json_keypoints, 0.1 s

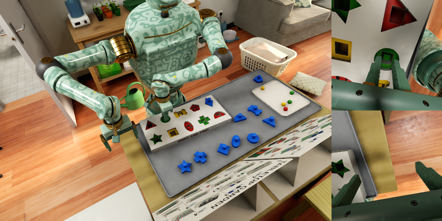R 439 -399 121, 0 0 -100, 1 -100 0, 110. L 357 -163 59, 0 -1 -100, -100 9 0, 22. Base. Camera 959 -399 789, -63 26 -73, 46 88 -9
{"right": {"points": [439.5, -398.9, 241.5, 438.7, -334.2, 121.3, 440.2, -464.2, 121.7]}, "left": {"points": [357.5, -161.6, 179.3, 336.4, -161.4, 59.3, 378.2, -165.1, 59.3]}, "base": [0.0, 0.0, 0.000]}

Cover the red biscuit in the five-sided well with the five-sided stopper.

{"right": {"points": [439.5, -398.6, 241.6, 438.7, -334.0, 121.4, 440.2, -463.9, 121.8]}, "left": {"points": [357.6, -160.5, 187.7, 336.5, -160.2, 67.8, 378.3, -164.0, 67.7]}, "base": [0.0, -0.1, 0.000]}
